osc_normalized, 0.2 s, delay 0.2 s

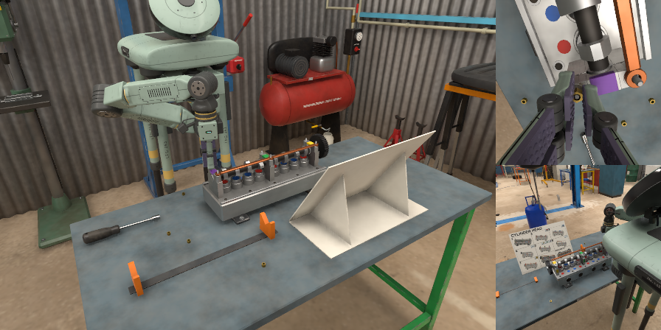R 509 -108 174, 0 0 -100, 95 -31 0, 7. Base. Camera 1372 -467 652, -77 44 -47, 51 86 -3

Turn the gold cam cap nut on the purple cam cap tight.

[0.000, 0.000, 0.000, 0.000, 0.000, 0.000, 0.75, 0.000, 0.000, 0.000]
